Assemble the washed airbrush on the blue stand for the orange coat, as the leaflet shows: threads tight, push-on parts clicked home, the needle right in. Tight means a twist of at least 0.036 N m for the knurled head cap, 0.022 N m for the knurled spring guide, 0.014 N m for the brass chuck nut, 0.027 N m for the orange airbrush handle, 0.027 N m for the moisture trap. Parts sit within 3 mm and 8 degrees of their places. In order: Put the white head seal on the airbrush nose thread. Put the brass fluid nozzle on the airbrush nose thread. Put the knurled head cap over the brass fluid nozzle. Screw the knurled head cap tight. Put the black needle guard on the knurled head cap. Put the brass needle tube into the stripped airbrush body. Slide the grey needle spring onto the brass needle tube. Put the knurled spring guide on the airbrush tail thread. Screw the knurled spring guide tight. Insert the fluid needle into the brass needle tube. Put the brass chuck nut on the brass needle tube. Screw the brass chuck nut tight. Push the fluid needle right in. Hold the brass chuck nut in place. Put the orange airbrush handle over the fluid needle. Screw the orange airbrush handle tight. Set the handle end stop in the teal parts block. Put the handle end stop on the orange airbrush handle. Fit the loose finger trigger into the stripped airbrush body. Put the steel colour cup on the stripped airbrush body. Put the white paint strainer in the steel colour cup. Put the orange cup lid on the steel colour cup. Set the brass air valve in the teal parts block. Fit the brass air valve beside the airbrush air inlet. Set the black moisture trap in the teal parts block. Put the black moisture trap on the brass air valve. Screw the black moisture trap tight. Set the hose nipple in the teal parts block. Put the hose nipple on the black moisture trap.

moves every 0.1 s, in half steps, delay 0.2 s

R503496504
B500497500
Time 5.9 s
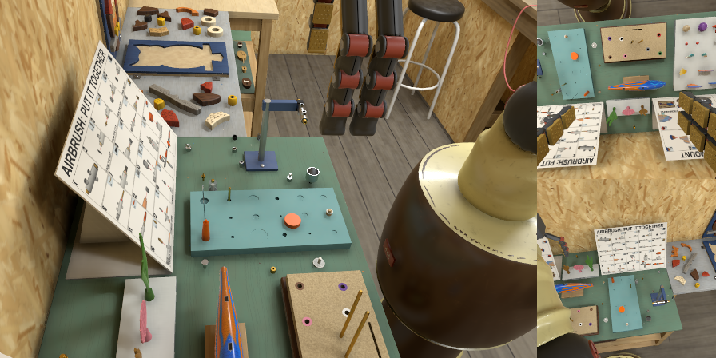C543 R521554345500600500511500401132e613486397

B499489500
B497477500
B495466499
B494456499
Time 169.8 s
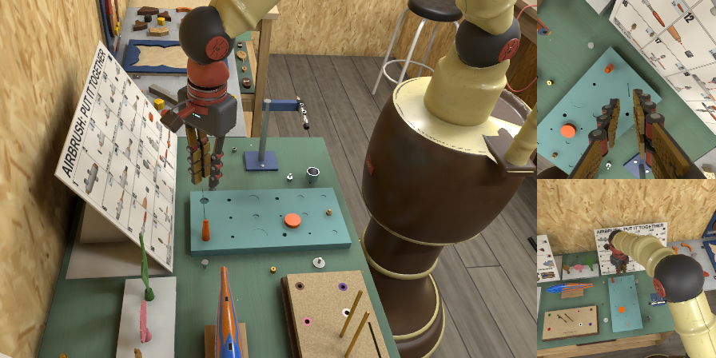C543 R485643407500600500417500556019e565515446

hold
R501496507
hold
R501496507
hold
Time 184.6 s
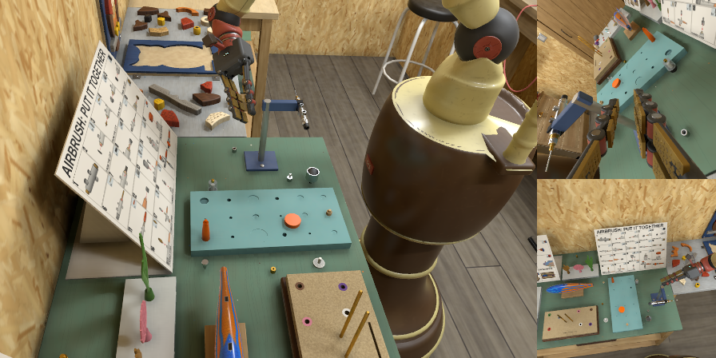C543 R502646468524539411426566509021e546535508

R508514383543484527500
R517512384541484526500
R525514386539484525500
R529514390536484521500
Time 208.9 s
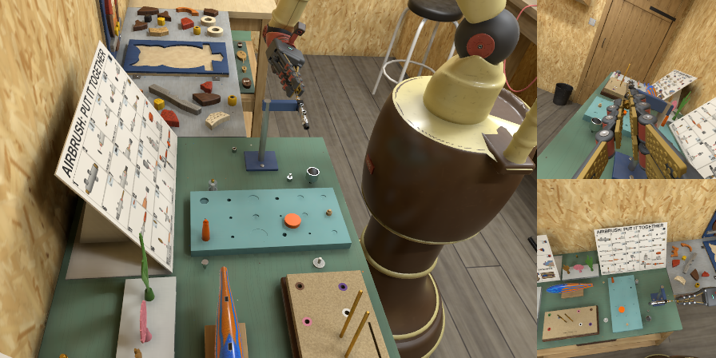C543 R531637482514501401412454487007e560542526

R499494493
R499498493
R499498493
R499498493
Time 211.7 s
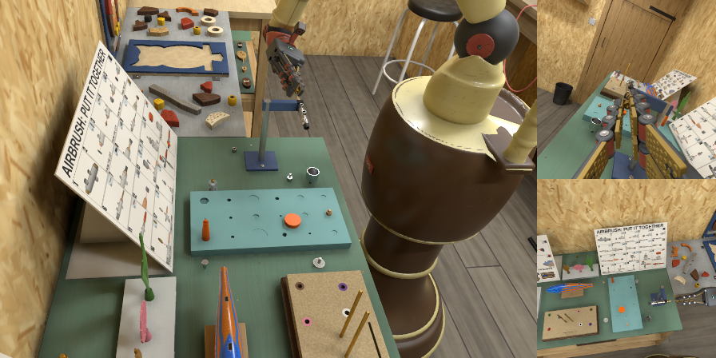C543 R531637482514501401412454488007e560541526

hold
hold
R502496492
R500498491500500500500
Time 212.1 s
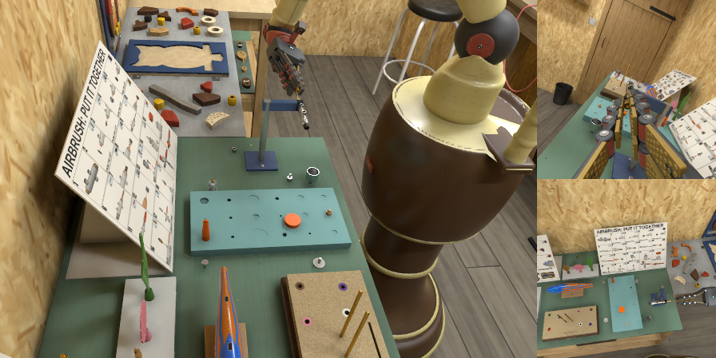C543 R531636482514501401412454487007e560541526

R497498492
R497498492
hold
R499500493
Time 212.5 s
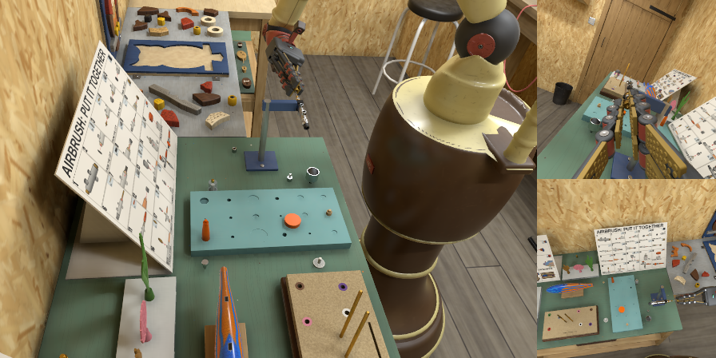C543 R531636482514501401412454488007e560541526

R497502492
hold
R502500492
R503500493
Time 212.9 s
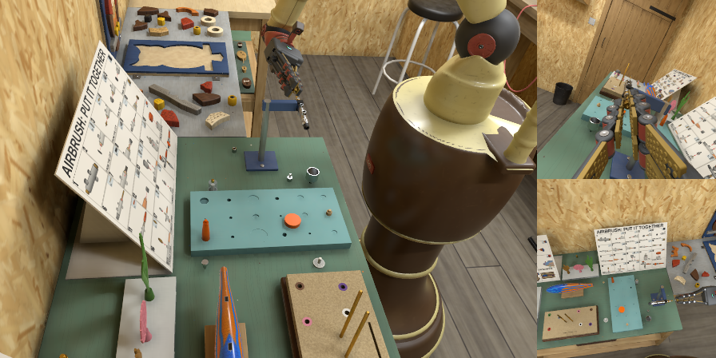C543 R530637482514501401412454487007e559542526

R502498496
R500496500
R502496496
R503498493
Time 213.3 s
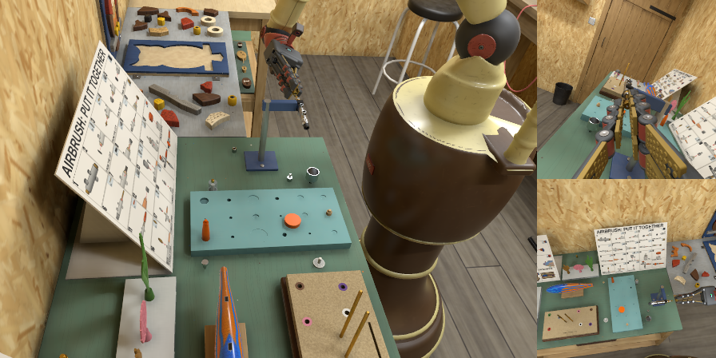C543 R530637481514501401412454487007e559542525

R502498490
R502496490
R502496490
R504498491
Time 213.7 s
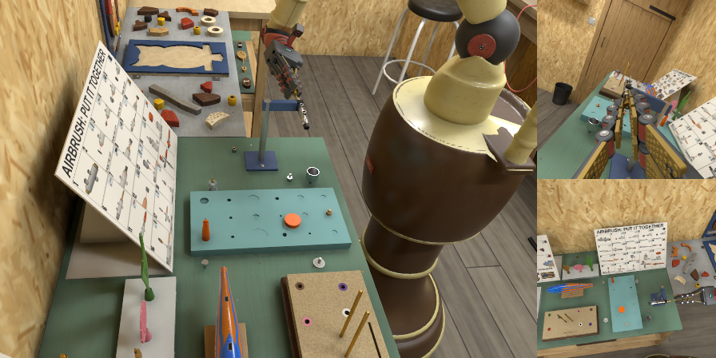C543 R530637480514501401412454487007e559542525

R503498493
R503496493
R502496492
R502498490
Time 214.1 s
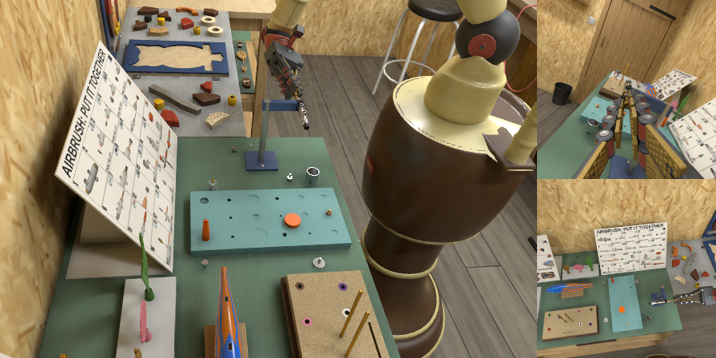C543 R530637479514501401412454487007e559542524

R504498491
R504498491
R504496491500498500500
R502498490
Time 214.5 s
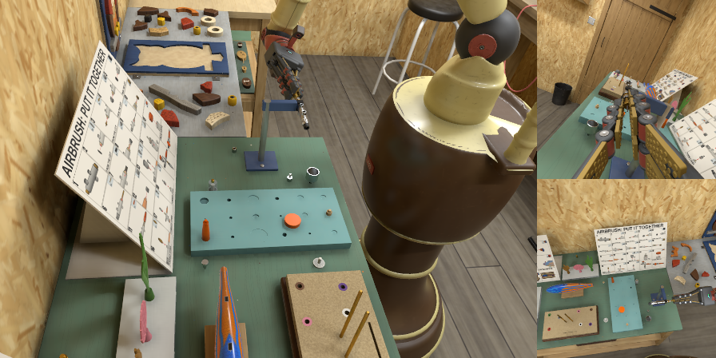C543 R530637477514501401412454487007e559541523

R503498488
hold
R503498488
R502496490
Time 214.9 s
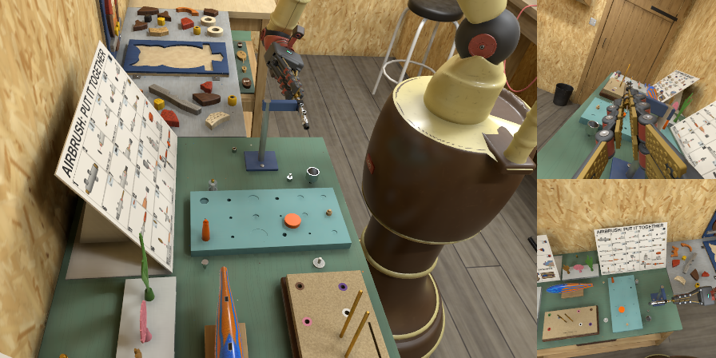C543 R531637477515501401412454487007e558541523

R503496495500500500500
R503498493
R503498493500498500500
R504498491
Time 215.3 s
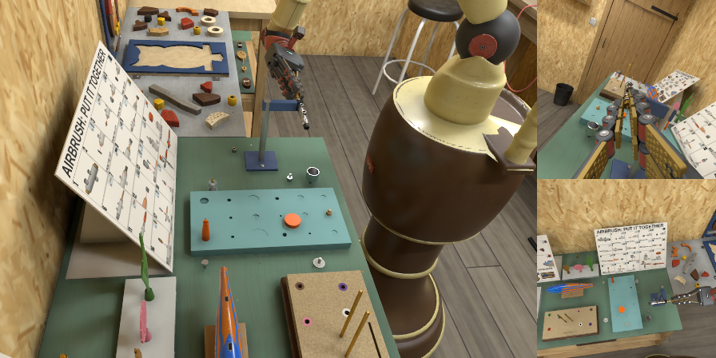C543 R531637476515501401412454486007e558541522

hold
R505496489
hold
hold
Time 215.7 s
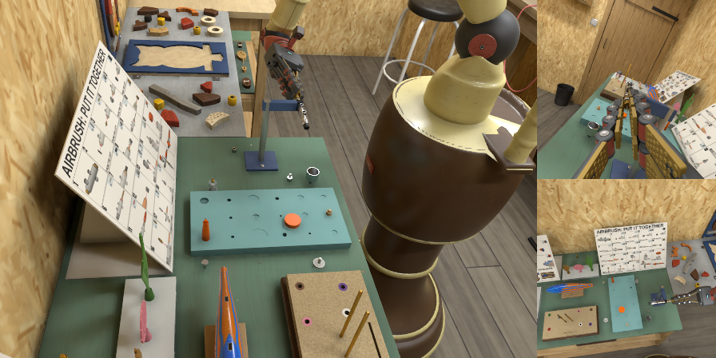C543 R531637476516501401412454486007e558541522

R504496497
hold
hold
hold
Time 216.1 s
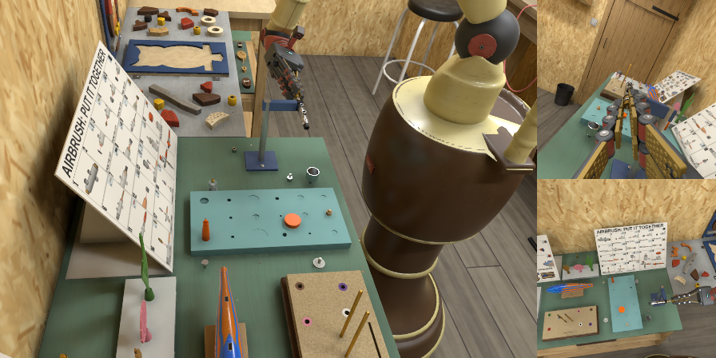C543 R531637476516501401412454486007e558541522

hold
R503496495504502458500
R503496495511504415500
R503496495514502390500
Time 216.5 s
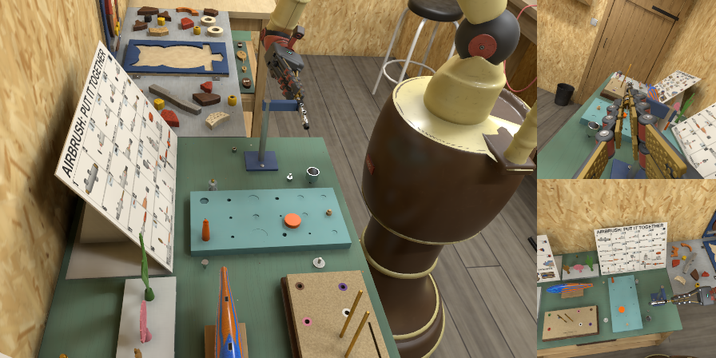C543 R531637476515501401412456486007e558541522

R502494496515500388500
R502496496515500388500
R502496496516500390500
R500496496516500390500
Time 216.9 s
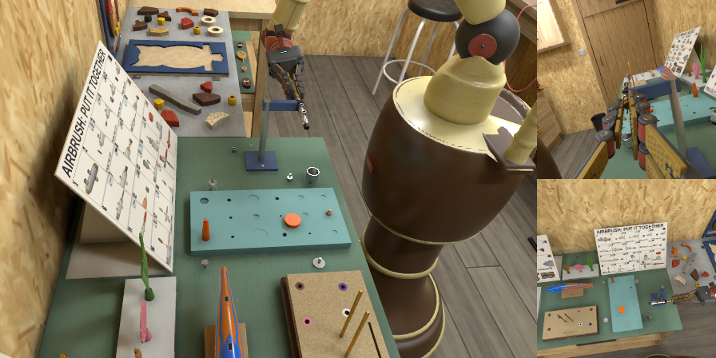C543 R531637476515500401405529486007e557540523

R500496496517500389500
R500496496517502389500
R500496496517502389500
R500498496516500390500
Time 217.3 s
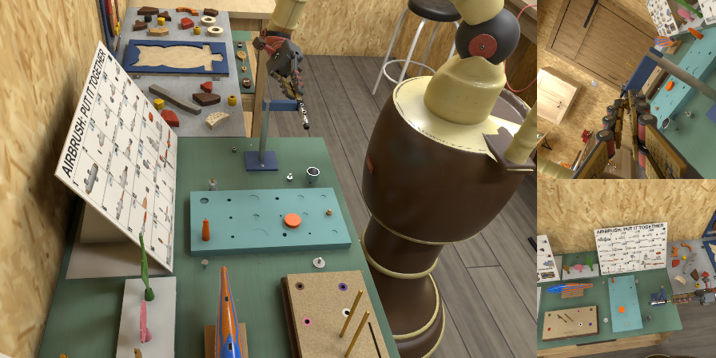C543 R531636476515500401444583492007e555540524

R500498496516500390500
R500498496517500389500
R500498496517500389500
R500500496517500389500
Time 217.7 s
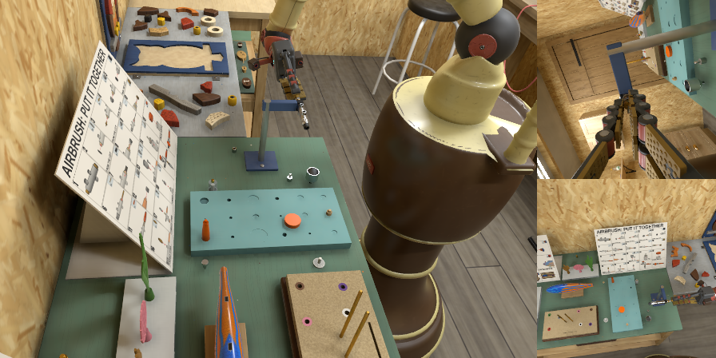C543 R530636476514500401527596504007e554539525

R500500496515500397511
R500498496510500432500
hold
R502498496
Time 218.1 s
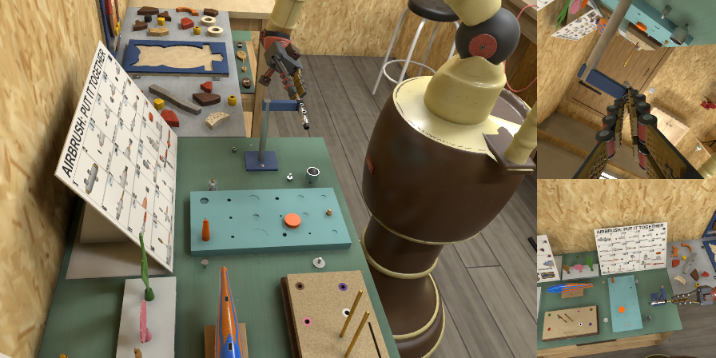C543 R530637476515500401584552512007e553539525

R502498496502500501500
hold
hold
hold
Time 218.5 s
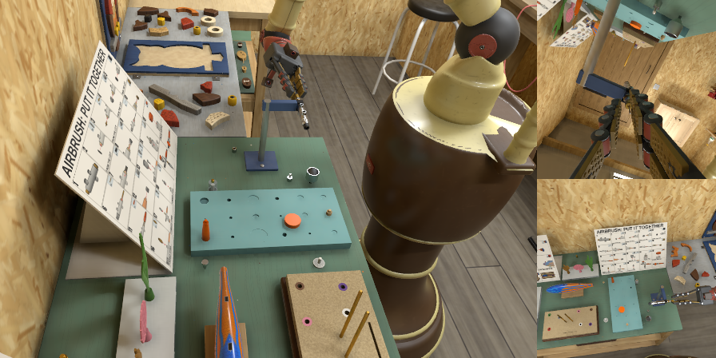C543 R530637476515500401587547513017e553539525

R502496501498500508500
R503496499494500546500
R504496500488500587500
R505496498485500612500
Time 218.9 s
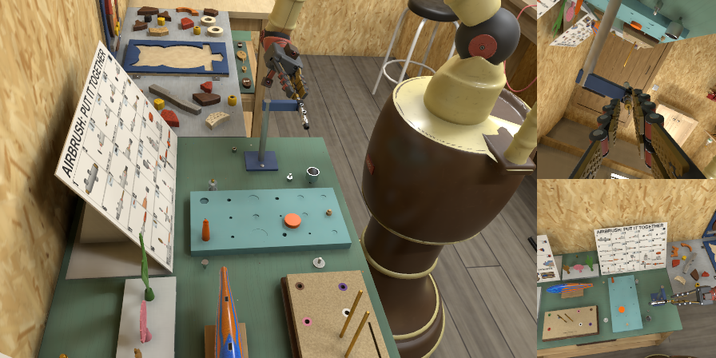C543 R530637476515500401585551512018e553539525

R505498498483500616500
R503496499484500619500
R503498499484500619500
R503496499484500619500
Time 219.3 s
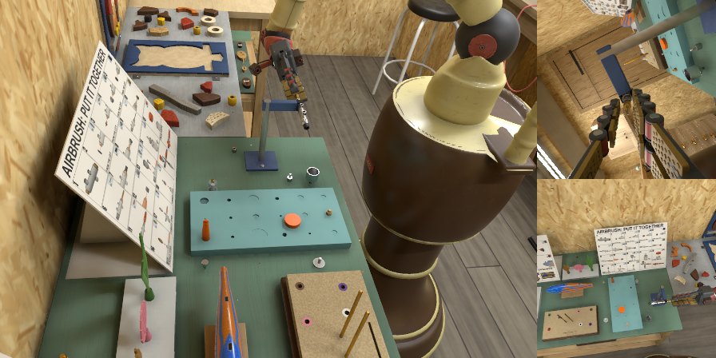C543 R531637476514500401526597504018e554539525

R504498497483500616500
R504498497483500616500
R504498497483500618500
R503498499484500619500
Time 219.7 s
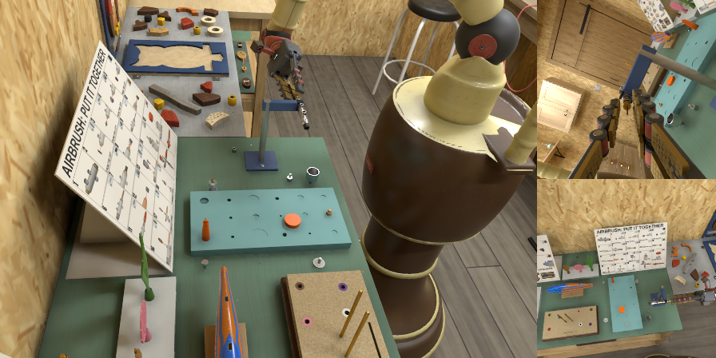C543 R531637476514500401447584492018e555539524

R503498499485500617500
R503498499485500617500
R503498499484500619500
R503498499484500619500
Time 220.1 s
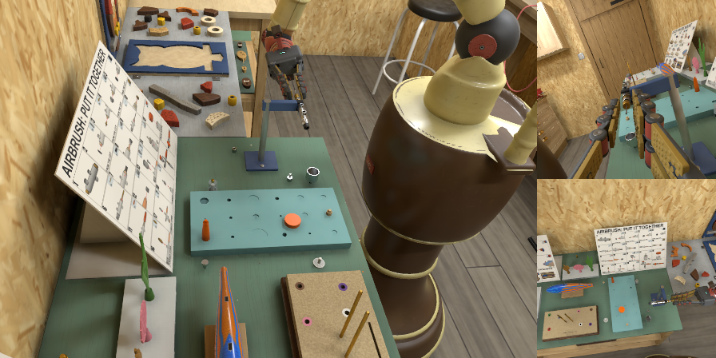C543 R531637476514500401402517486018e557540524

R502498496483498616500
R502498496485498617500
R501498498484500619500
R503498499483500618500
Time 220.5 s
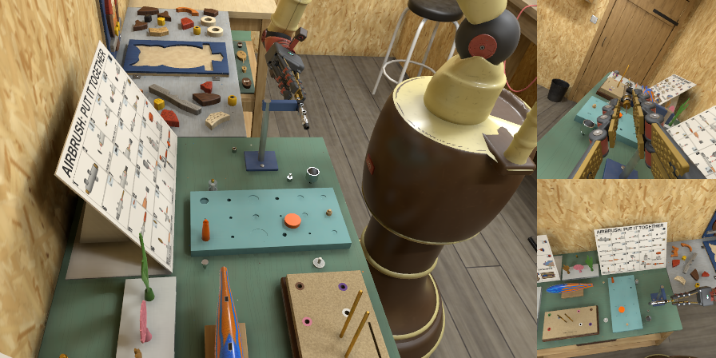C543 R531637476514500401422439489018e558541523

R501496498483500616500
R501498498485500617500
R501498498484500619500
R501496498484500619500
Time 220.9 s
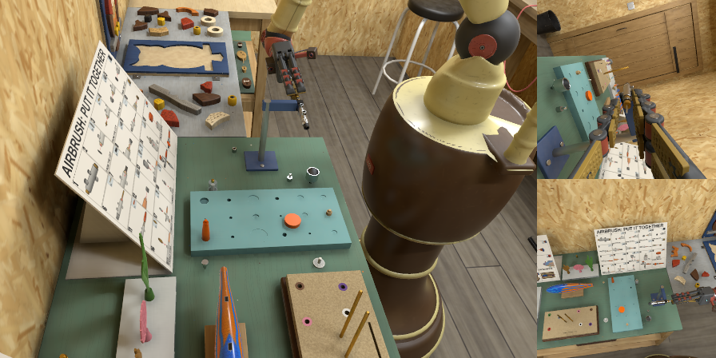C543 R531637476514500401491400499018e560543522

R502496496485500617500
R502496496485500617500
R504496497483500616500
R501496498483500618500
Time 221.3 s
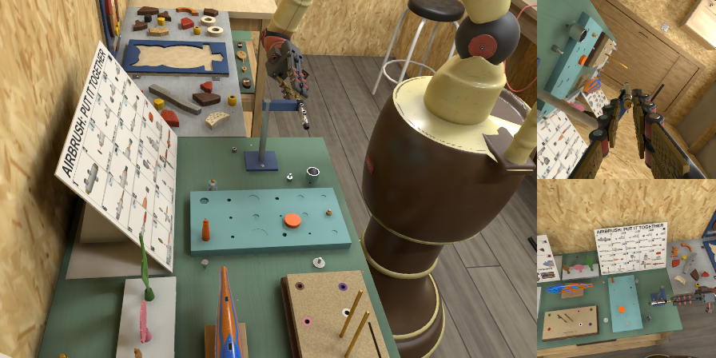C543 R530637476514500401567426509018e562543520

R501496498486500610490
R501496498490500573500
R503496499497500530500
hold
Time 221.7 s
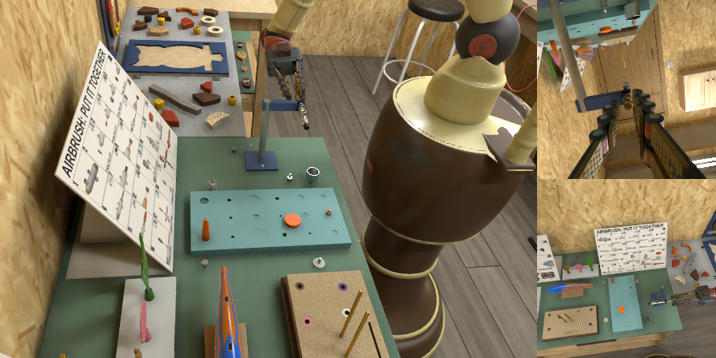C543 R530637476514500401599496514018e564545519

hold
hold
R501498498500500500497
hold
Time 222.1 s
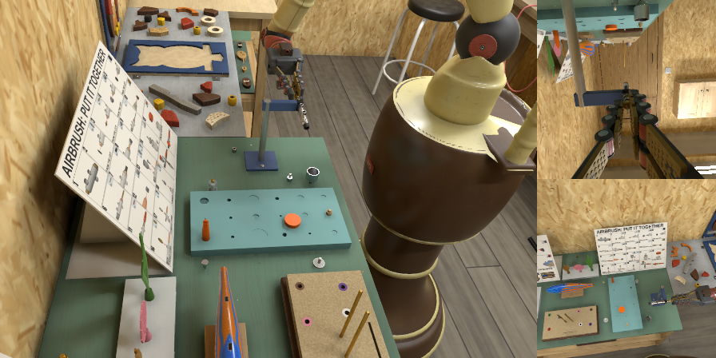C543 R530637476514500401599501514008e565545519

hold
R502498496506500454500
R502498496514500409500
R502498496517500384500
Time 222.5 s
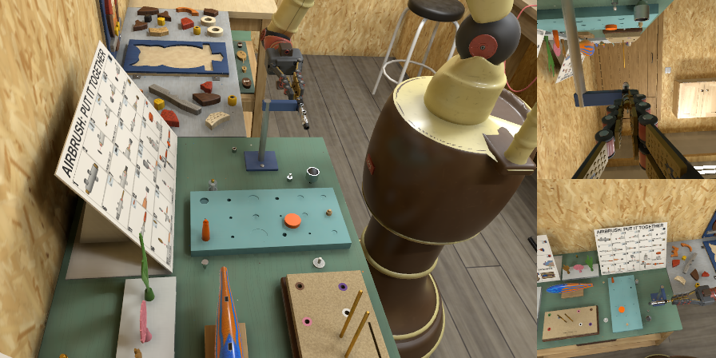C543 R530637476515500401599500515007e564545519

R504498497517500382500
R504498497517502382500
R504498497517502382500
R504498497517500384500
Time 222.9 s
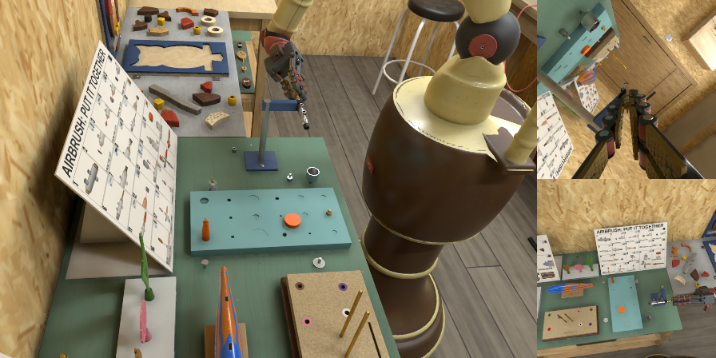C543 R530637476515500401569428510007e562544520

R504498497515500383500
R504498497516500381500
R504498497517500382500
R504496497517500384500
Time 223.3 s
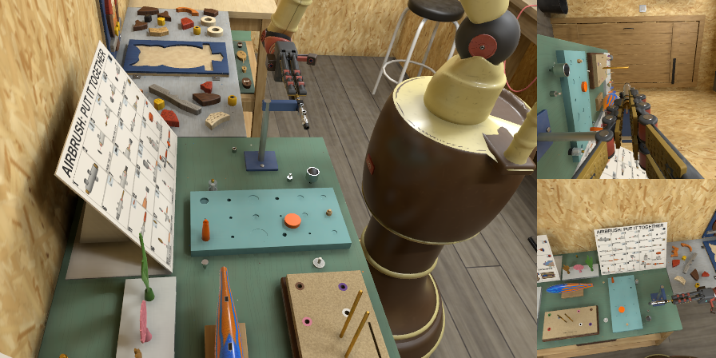C543 R531637476514500401494400499007e560543521

R504496497517500384500
R501496498517500384500
R501496498517500382500
R501496498517500382500
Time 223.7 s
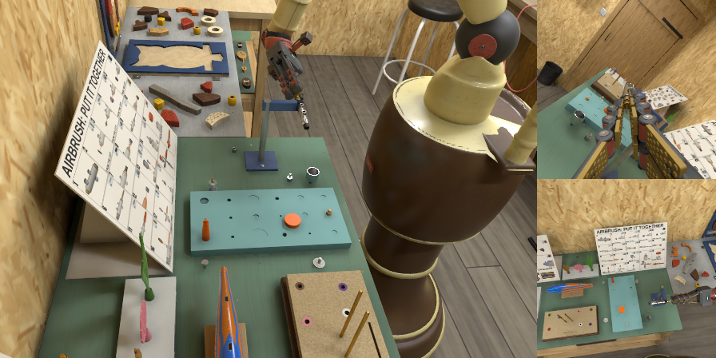C543 R531637476514500401423437489007e558541523

R501496498517502384500
R501496498517502384500
R501496498517502382500
R501496498516500381500
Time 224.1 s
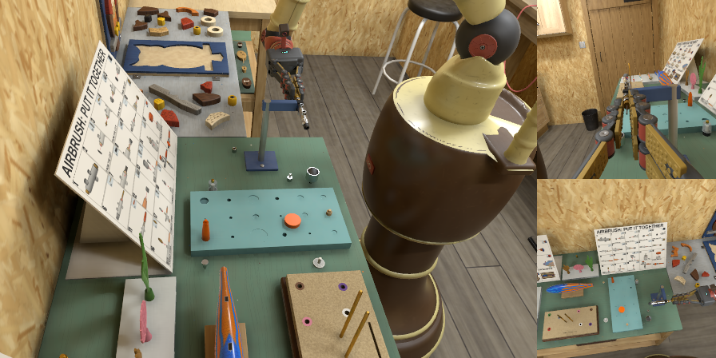C543 R531637476514500401402514486007e557540523

R501498498515500383500
R501498498517500384500
R501496498518500385500
R501496498517502382500
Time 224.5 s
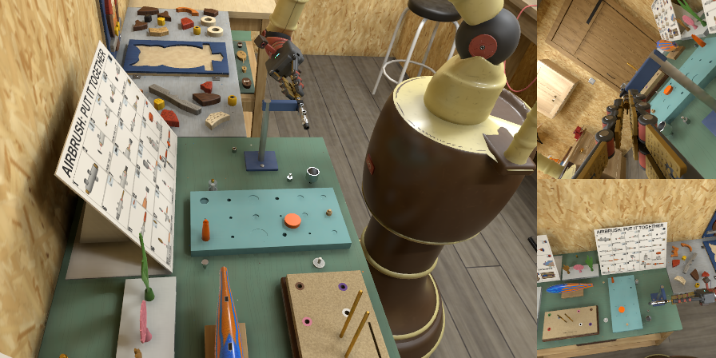C543 R531637476515499401445583491007e555540524

R501498498517502382500
R501498498517500382500
R501498498517500384500
R501498498517500384500
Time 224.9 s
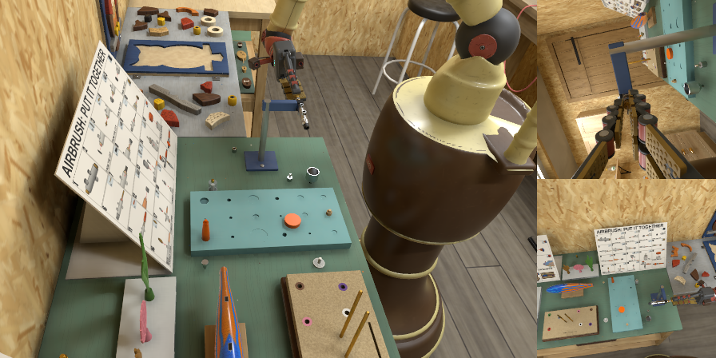C543 R531636476514500401523597503007e554539525

R501498498516500390510
R501498498511500428500
R501498498505500471500
hold
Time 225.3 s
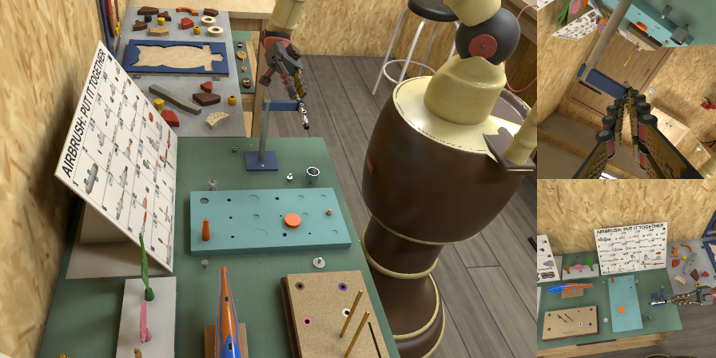C543 R530637476514500401584552512007e553539525

hold
hold
R504496497500500509500
R505496498494500546500
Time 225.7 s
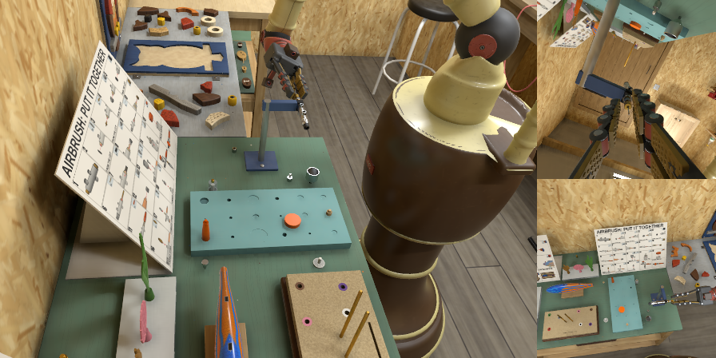C543 R530637476514500401587548512017e553539525

R504496500488500587500
R503496499485500612500
R503496499485500617500
R504498497483500616500
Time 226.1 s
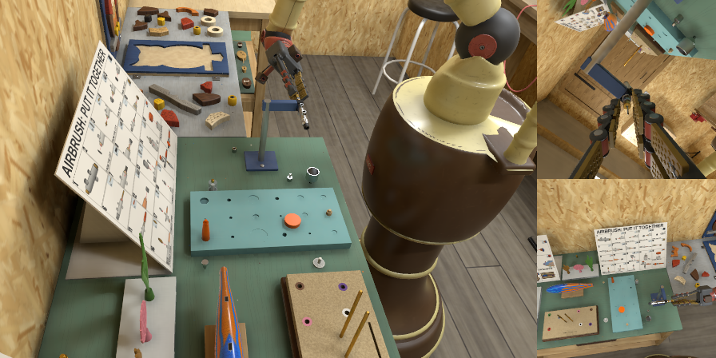C543 R530637476514500401562578509017e553539525

R503498499483500618500
R503498499484500619500
R503496499484500619500
R505498498485500617500
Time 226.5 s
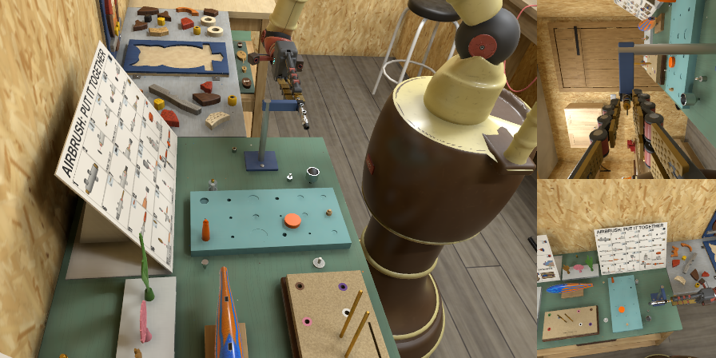C543 R530637476514500401484599497017e554539525

R504498497485500617500
R504498497485500617500
R503498499484498619500
R503498499483498618500
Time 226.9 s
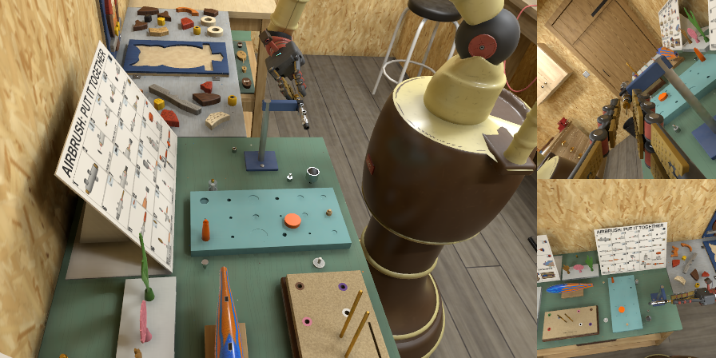C543 R531637476514500401417555489017e556540524

R504498497483500616500
R501498498483500616500
R501498498484500619500
R501498498484500619500
